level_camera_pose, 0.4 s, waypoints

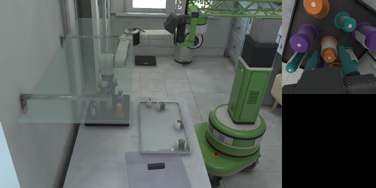R -158 828 1289, 0 100 -1, -77 0 -63, 45. Base. Camera 929, 1 53 85, 100 -3 0
R461707572500600499423500437045 B500500500

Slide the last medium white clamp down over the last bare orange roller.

R472691568501600499422500438045
